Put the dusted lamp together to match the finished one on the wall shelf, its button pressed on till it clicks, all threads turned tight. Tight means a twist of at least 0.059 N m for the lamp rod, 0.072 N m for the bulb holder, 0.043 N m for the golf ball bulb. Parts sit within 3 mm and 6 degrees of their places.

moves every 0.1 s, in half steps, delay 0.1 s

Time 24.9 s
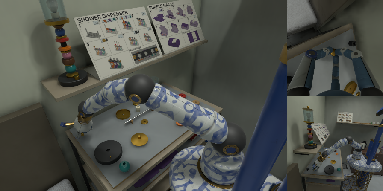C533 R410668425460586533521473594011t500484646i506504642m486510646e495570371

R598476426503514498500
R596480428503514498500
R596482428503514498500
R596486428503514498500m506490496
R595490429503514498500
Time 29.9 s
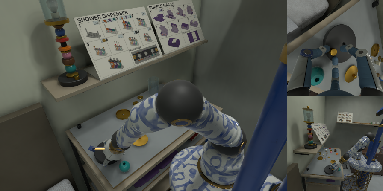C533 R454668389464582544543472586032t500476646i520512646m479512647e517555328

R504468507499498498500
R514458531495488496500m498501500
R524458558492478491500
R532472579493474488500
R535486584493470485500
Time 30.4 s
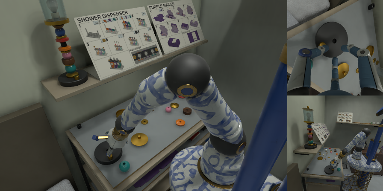C533 R458660398464586537531474591038t500473646i523514646m477513647e523546340

R536494586493470485500e532476630
R540498593493468485500e530490615
R542504596495466484500e525500607
R544508604496464481500
R549510615498462480500
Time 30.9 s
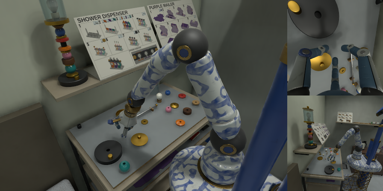C533 R468660422468592522498476597038t500473646i523514646m477514647e531540373

R553508622499458479500
R555508621501458478500
R554510619504458479500
R553510618505458478500
R548510609506462480500
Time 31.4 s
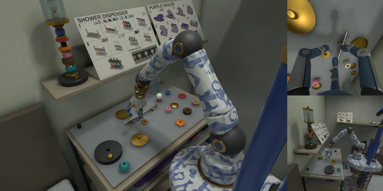C533 R483662454480597511456481588038t500473646i523514646m477514647e534547397

R541510594508466483500
R528512565508476490500
R513518537506488494500
R503516517
R499506505
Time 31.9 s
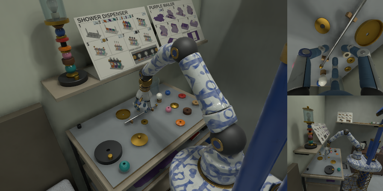C533 R491666473489599513435483574038t500473646i523514646m477514647e534556410

hold
hold
R496514498
R494530494
R493534497
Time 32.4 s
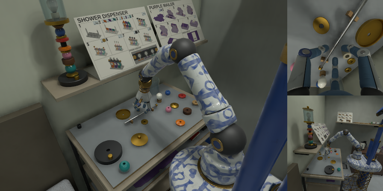C533 R490669473489599513435483574038t500473646i523514646m477514647e533557411

R496530500
R497516502
hold
hold
R502500499t500502500i498499500m503498500
Rt500504500i496498500m505497500
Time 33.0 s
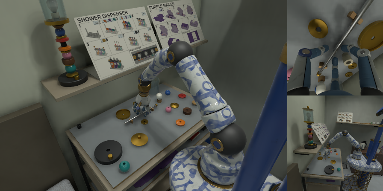C533 R489674473489598513435483574038t500473646i523514646m477514647e531560413

Rt500504500
Rt500504500i496498500m505497499
Rt500504500i496498500m505497499
Rt500504500i496498500m504497500
Rt500504500i496497500m504498500
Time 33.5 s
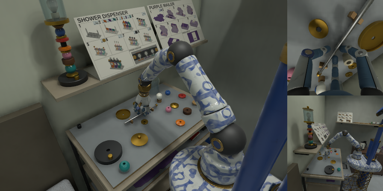C533 R490674473489598513435483574026t500478646i518511646m483510646e531560413

Rt500504500i496497500m504498500
Rt500504500i496497500m499500500
Rt500504500i496497500
Rt500504500i495497500
Rt500499500i495497500
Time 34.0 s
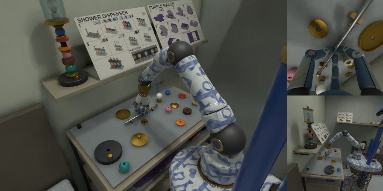C533 R489674473489598513435483574017t500484646i514508647m485509647e531560413

Rt500499500i494496499
Ri494495499
Ri493495499
Ri495495498m501500500
Rt500504498i493494495m506497497
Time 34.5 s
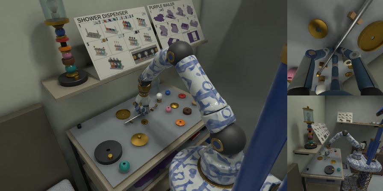C533 R489674473489598513435483574015t500484647i509508649m484509647e531560413

Rt500508496i489491492m510494495
Rt500510495i487490490m512493493
Rm509494495
hold
hold
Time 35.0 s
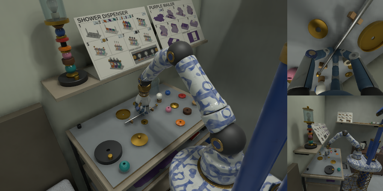C533 R489674473489598513435483574006t500486646i504507646m491507643e531560413

R502484499
R501468497498500501500
R491452482492498507500
R481444465485496514500
R473446448476496522500
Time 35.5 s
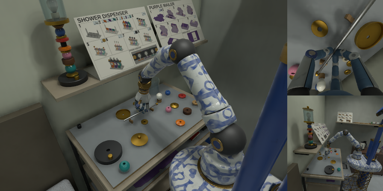C533 R489668471486598511435483574006t500485646i504506645m491506643e534557411

R465452439469496526500
R463458436467494530500
R465464435465494531500
R468468435465494531500
R466470436465494531500
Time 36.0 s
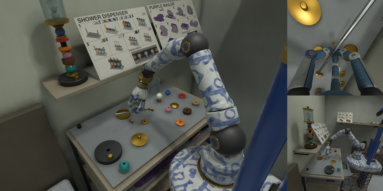C533 R479655454464592484435487575006t500485646i504506645m491506643e545553412

R464470437466496532500
R466470436468496531500
R465470435465494531500
R463472436465494531500
R464472437466494532500
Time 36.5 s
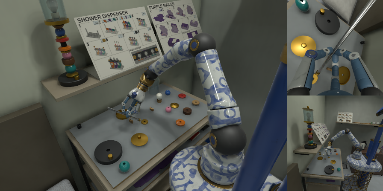C533 R469646436442569457435492575006t500485646i504506645m491506643e553555417

R465472435466494532500
R465474435467494530500
R463478436467496530500
R463484436465496531500
R464488437465496531500
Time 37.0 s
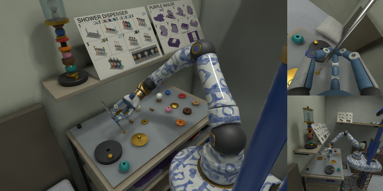C533 R458638417430534438433497574006t500485646i504506645m491506643e556564426

R467494443470496528500e489566539
R473502451475498524500
R483512468483498515500
R492518484491498508500
R498514492
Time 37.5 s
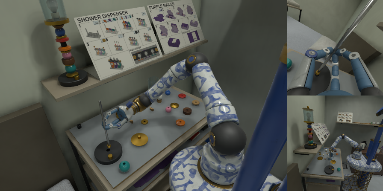C533 R450637403428502431431499572006t500485646i504506645m491506643e554580435

hold
hold
hold
R497500499504500500500
R495502499509500499500
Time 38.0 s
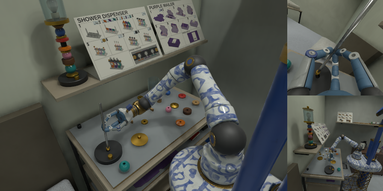C533 R450639402428500430430499572006t500485646i504506645m491506643e554583437

R495508499508500498500
R495514499506500499500
R497510499
hold
hold
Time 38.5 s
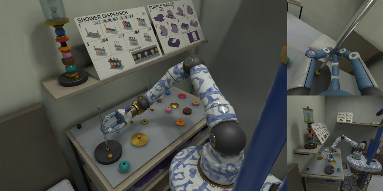C533 R449641402428504430430495571006t500485646i504506645m491506643e552583436

hold
R500504500
R500508500
R500510500
R500510500
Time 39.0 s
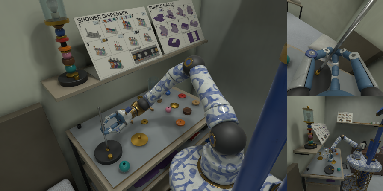C533 R449643402428504430430495571006t500485646i504506645m491506643e552583436

R500510500
R500508500
R501498497
hold
hold
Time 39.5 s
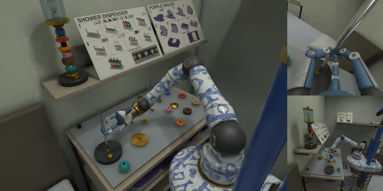C533 R449644402428504430430495572006t500486646i504507645m492506643e552584437

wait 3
Rt500505498i495494497m503498499
Rt500501500i499499500m501500500
Rt500499500i501500500m499500500
Rt500498500i501500500m499500500
Rt500498499i502500499m498501499
Rt500497500i503501500m497501500
Rt500492500i513505500m490505501
Rt500487501i523509501m481509503
Rt500490501i524508500
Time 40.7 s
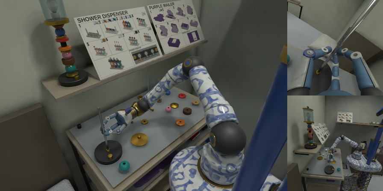C533 R449644402428504430430495571016t500480646i508510645m487509644e552584437

Ri512503501m492504502
Ri502500501m499500501
hold
R500494500502500496500i498499500
R498486501508500490500
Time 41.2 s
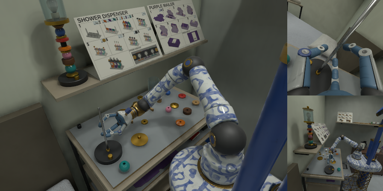C533 R449644402428504430430495571045t500470647i527516647m473515647e552584437

R498472501517500485500
R498454501525500476500
R498442501531500467500
R496438498535500465500
R495438499537500464500
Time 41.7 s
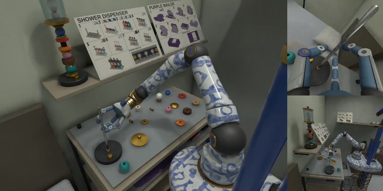C533 R449635403432530434429496571044t500470647i526515647m474515647e550563424

R496440498537500461500
R496442498537500461500
R497446495537500461500
R497452495537500461500
R494458494538500463500
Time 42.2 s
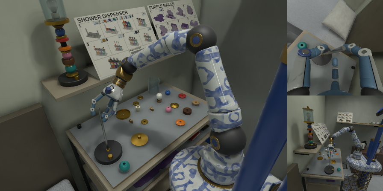C533 R448620402451573452428498570044t500470647i526515647m474515647e545543396

R494466494540498462500
R496472493539498460500
R498478492537500461500t500506500i496498500m504498500
R498486492534502463500
R498492492530500468500i496498500m505497500
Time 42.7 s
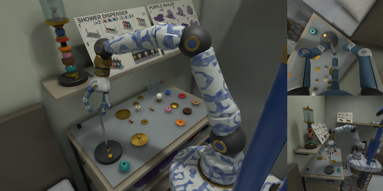C533 R448612401482597483427499569042t500472647i526515647m475515647e535541385

R498500497523500477500t500503499i497498499m503498499
R499502498515500486500t500500499i498499500m502499500
Ri499499500
Rt500499500
hold
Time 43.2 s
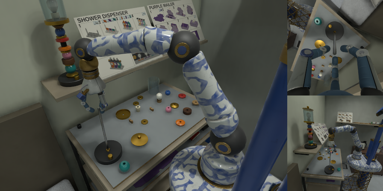C533 R448610401500600500428500569032t500476646i521512646m479512647e528544382

hold
Rt500504500i496498500m504497500
R502500499499492498500
R501500497499458498500t500504500i496498500m505497500
R499500498500420500500i499499500m501500500
R500500500500404500500t500506498i492495497m509495496
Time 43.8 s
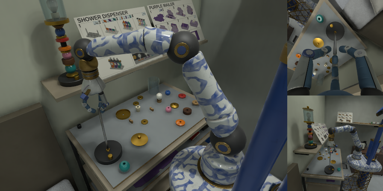C533 R448611401500600500414500551023t500480646i517510646m484509647e527544382

R500500500500402500500t500501500i498499500m501500500
R500500500500400500500t500504498i494497497m507496497
R502500499500400500500t500511495i487492492m514492492
R501500497500400500500t500500501i499499500m501500500
R502498499502400499500t500502499i495497498m505497497
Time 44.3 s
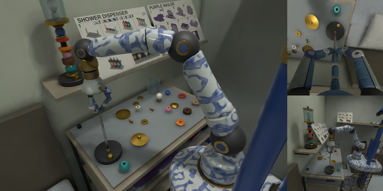C533 R448611401500600500409500459006t500488643i509505643m491505644e529545386

R502498499502400499500t500494503i507504504m493505503
R502500499500402500500t500496502i508504504m493505503e503508524
R502500499500402500500m492506504
R501500502500400500500i502501501m498502501
R502500499499400498500m501500500
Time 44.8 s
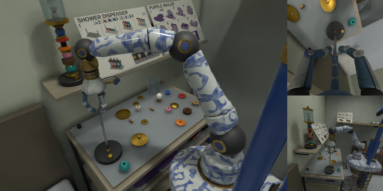C533 R449611400499600500481500402021t500482646i517510647m483510647e530546391

R503500501502402499500m502499499
R500500500500402500500i499499499
R500500500500400500500
R501500502500400500500
R502500499500408500500
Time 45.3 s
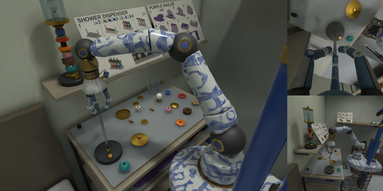C533 R449611400500600500569500428019t500482647i515509646m485509647e530548396

R500500500500444500500
hold
R500498500500498500500
Rt500503500i498499500m502498500
R500500500t500505500i496498500m504497500
